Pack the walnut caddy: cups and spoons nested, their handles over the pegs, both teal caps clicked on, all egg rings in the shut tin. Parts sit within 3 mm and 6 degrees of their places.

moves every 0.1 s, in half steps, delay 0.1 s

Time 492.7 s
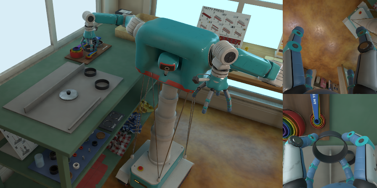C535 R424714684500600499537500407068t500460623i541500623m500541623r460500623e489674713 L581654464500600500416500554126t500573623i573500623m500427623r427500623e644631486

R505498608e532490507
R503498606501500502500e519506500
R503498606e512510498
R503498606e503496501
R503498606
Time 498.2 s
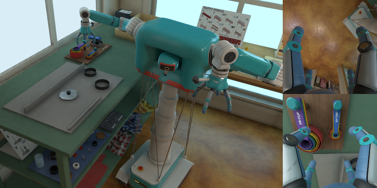C535 R414714695500600501537501407103t500442623i558500623m500558623r442500623e481680710 L581654464500600500416500554126t500573623i573500623m500427623r427500623e644631486

R505498398e468496491
R507498397e464484493
R509498398e458486488
R514498399e454496481
R518498400e450482481
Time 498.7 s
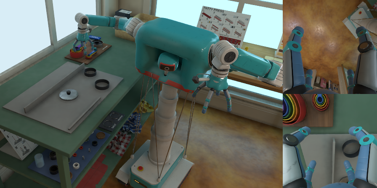C535 R415714667500600501537501407103t500442623i558500623m500558623r442500623e472677708 L581654464500600500416500554126t500573623i573500623m500427623r427500623e644631486

R521498401e448468483
R524498400
R529498400
R531498402
R534498403
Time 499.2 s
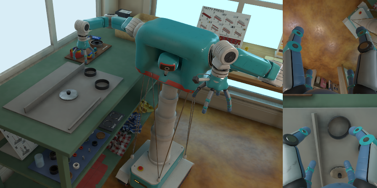C535 R421714639500600501537501407103t500442623i558500623m500558623r442500623e457672701 L581654464500600500416500554126t500573623i573500623m500427623r427500623e644631486

R538498404
R541498407
R544496408e434468431
R543496413e438472419
R542498421e446468425
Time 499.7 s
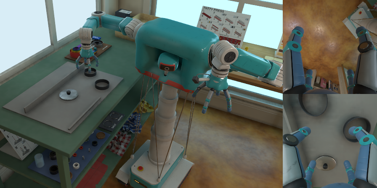C535 R432714612500600501537501407103t500442623i558500623m500558623r442500623e438663684 L581654464500600500416500554126t500573623i573500623m500427623r427500623e644631486

R539498433e456484428 Le497504499
R536498442
R530494450
R524498465500500500500
R513498483
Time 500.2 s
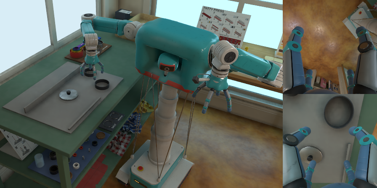C535 R442714594500600500537500407103t500442623i558500623m500558623r442500623e427664665 L581654464500600500416500554126t500573623i573500623m500427623r427500623e644631486

R505498496
hold
hold
hold
hold
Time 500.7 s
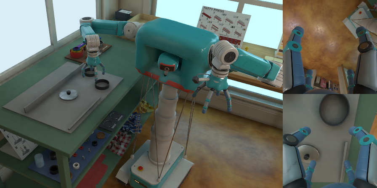C535 R444714592500600501537501407103t500442623i558500623m500558623r442500623e425666661 L581654464500600500416500554126t500573623i573500623m500427623r427500623e644631486

B494500500
B480500500
B467500500
B461500498
B465500498
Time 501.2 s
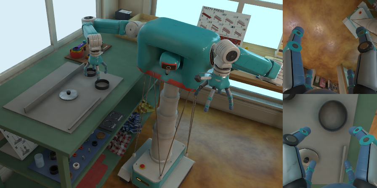C535 R448714598500600501537501407103t500442623i558500623m500558623r442500623e430666668 L585654470500600501416500554126t500573623i573500623m500427623r427500623e648631493

B477500498
hold
hold
R499498498
hold
